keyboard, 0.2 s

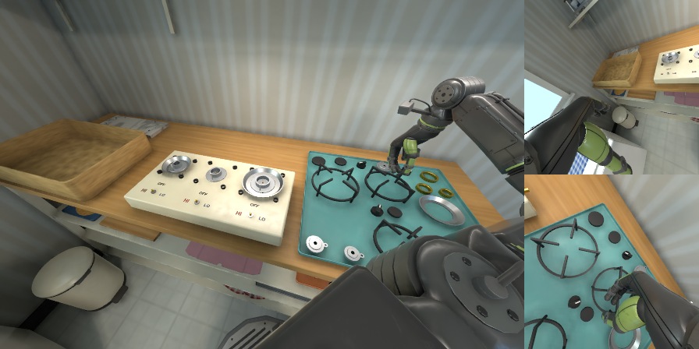R 429 358 405, 2 85 -53, -5 53 85, 17, tips 15 31 125, 24 63 126, 7 63 125, -10 40 66, -21 40 59. L -479 69 -44, 0 100 0, 52 0 -85, 96, tips 15 12 123, 21 -106 124, 4 -106 125, -13 -107 122, -28 -104 102. Base. Head -32 43. Camera 1359, 0 68 73, 100 0 0

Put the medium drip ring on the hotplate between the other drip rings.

R> d55 f13 s1 q5
